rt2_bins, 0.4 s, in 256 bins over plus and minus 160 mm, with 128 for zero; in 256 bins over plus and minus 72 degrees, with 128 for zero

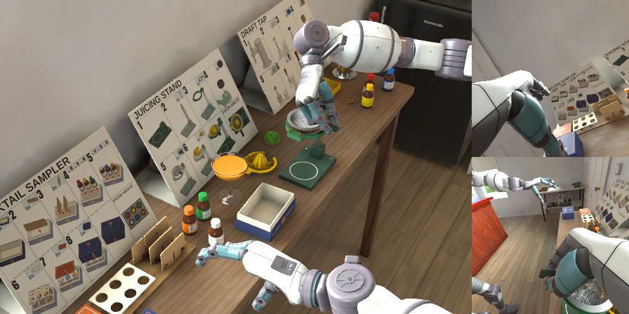R 617 -199 208, -58 21 -78, 38 93 -3, 4, tips 22 40 153, 25 72 155, 9 56 78. L 675 414 248, 64 -6 -77, -76 7 -64, 119, tips 21 14 152, 30 -130 154, 6 -130 154. Base. Camera 423 1129 1163, 26 -74 -63, -95 -33 0

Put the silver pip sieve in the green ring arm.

0 128 128 121 128 128 128 255 128 128 128 128 128 128 128 128 128 128 128 128 128 128 128 0 128 128 128 128 128 128 128 128 128 128 128 128
